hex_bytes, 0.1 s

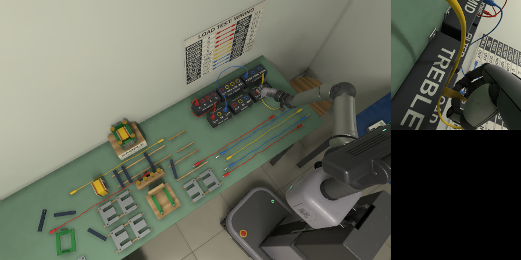R 370 1271 814, -18 43 89, -98 -15 -12, 0, tips 9 31 88, 16 47 91, 6 38 53, -8 36 47. Base. Camera 1329, 1 92 40, 100 -1 0

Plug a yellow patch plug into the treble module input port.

7E07FF7ED82380D7BEFFF7F47EC8117FC814818800800800800800800800800800
